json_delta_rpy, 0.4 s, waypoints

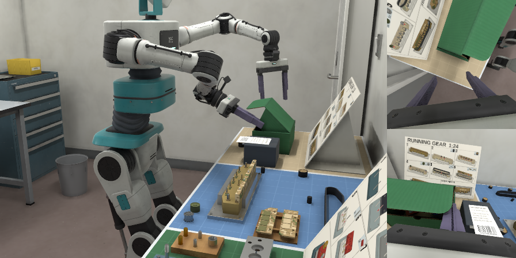R 498 18 109, 89 -3 -45, -5 -100 -3, 2. L 519 285 160, 11 -1 -99, -88 -46 -9, 92. Base. Camera 676 -1444 483, -28 92 -26, 96 29 0

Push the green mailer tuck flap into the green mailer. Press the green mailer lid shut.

{"right": {"position": {"x": 0.2, "y": -0.1, "z": 0.0}, "rotation": {"roll": 0.1, "pitch": -0.2, "yaw": -0.1}, "grip": 0.00}, "left": {"position": {"x": -5.6, "y": -49.1, "z": 15.3}, "rotation": {"roll": -5.8, "pitch": 19.9, "yaw": -25.5}, "grip": 0.88}}
